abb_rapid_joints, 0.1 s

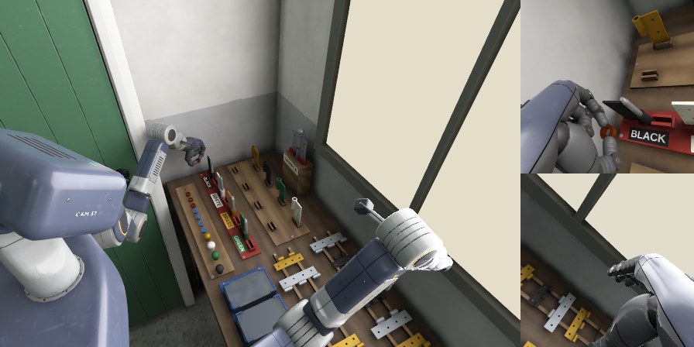R joints -10 68 15 87 -15 -115 -11, 582 -198 1170, 0 0 -100, 100 0 0, 96, tips 15 -12 123, 21 106 124, 4 106 125, -13 107 122, -28 104 102. L joints 70 44 -27 82 28 -81 -7, 455 595 980, 4 3 -100, -87 -49 -5, 5, tips 18 -32 106, 18 -60 108, 6 -44 65, -10 -42 57, -22 -41 52. Torso joints 620. Base. Camera 134 -327 1749, 42 63 -66, 83 -55 0
T_ROB_R: MoveAbsJ [-10.0,67.7,14.6,86.6,-14.8,-114.8,-11.2], vmax, fine, tool0;
T_ROB_R: g_MoveTo 96.0;
T_ROB_R: Set_thumb [15.0,-12.0,123.1];
T_ROB_R: Set_index [21.1,105.6,124.2];
T_ROB_R: Set_middle [4.0,106.3,125.3];
T_ROB_R: Set_ring [-12.5,106.7,121.6];
T_ROB_R: Set_little [-28.1,104.3,102.2];
T_ROB_L: MoveAbsJ [70.3,44.1,-27.5,82.1,27.5,-81.2,-7.4], vmax, fine, tool0;
T_ROB_L: g_MoveTo 5.4;
T_ROB_L: Set_thumb [18.1,-32.0,106.1];
T_ROB_L: Set_index [18.0,-60.5,108.0];
T_ROB_L: Set_middle [6.5,-44.5,64.8];
T_ROB_L: Set_ring [-9.7,-42.0,57.2];
T_ROB_L: Set_little [-21.7,-41.1,51.9];
Set_torso [619.8];
Set_base [0.0,0.0,0.0];

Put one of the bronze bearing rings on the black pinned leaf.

T_ROB_L: MoveAbsJ [67.7,49.5,-28.7,74.4,33.8,-78.9,-13.1], vmax, fine, tool0;
T_ROB_L: g_MoveTo 0.0;
T_ROB_L: Set_thumb [17.9,-34.0,104.3];
T_ROB_L: Set_index [18.8,-55.7,105.9];
T_ROB_L: Set_ring [-9.8,-42.1,57.0];
T_ROB_L: Set_little [-21.1,-40.6,52.2];
